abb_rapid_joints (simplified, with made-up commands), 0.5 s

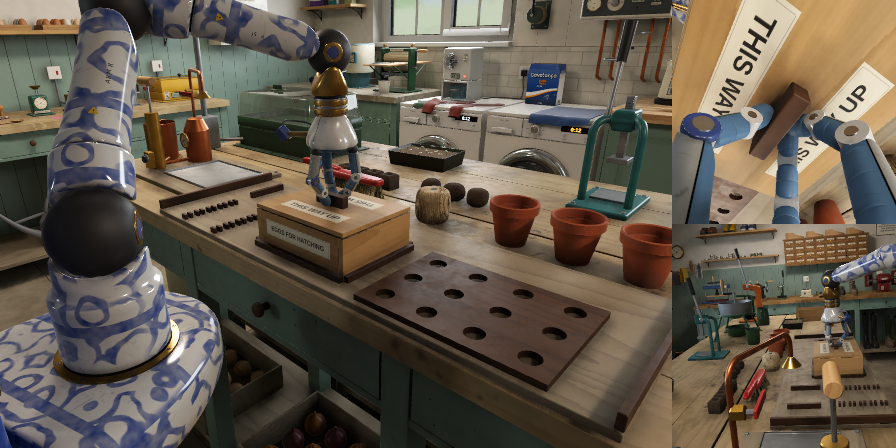R joints -41 37 -81 105 37 73 -35, 454 -126 110, -1 -1 -100, 97 -26 -1, 8, tips 0 -18 146, 4 8 142, -6 7 143. Torso joints 483. Base. Camera -288 -531 386, 82 44 -36, 47 -88 -2
MoveAbsJ [-41.3,36.6,-80.9,104.8,36.9,72.6,-35.3], v10, fine, tool0;
g_MoveTo 8.2;
Set_thumb [0.0,-18.0,145.7];
Set_index [4.4,7.8,142.2];
Set_middle [-5.7,7.4,142.6];
Set_torso [483.1];
Set_base [0.0,0.0,0.0];

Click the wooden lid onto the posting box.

MoveAbsJ [-41.1,36.9,-80.1,106.1,37.7,70.7,-35.8], v20, fine, tool0;
g_MoveTo 24.5;
Set_thumb [1.0,13.1,125.7];
Set_index [-20.4,-11.4,117.2];
Set_middle [20.8,-11.9,116.7];
Set_base [0.1,0.0,0.0];
